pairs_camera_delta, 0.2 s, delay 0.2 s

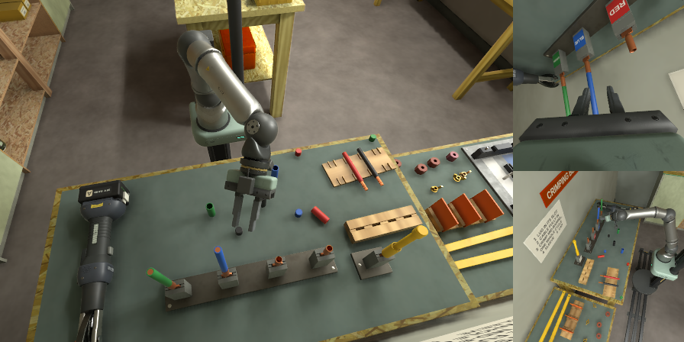R -30 124 629, -18 98 7, 93 19 -31, 31. Base. Camera 1938, 1 -53 -85

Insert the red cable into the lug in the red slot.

position x=+44 y=-14 z=+39 rotation rx=+1.1 ry=+17.0 rz=+3.6 | base forward=+0 left=+0 turn_left=+0.0
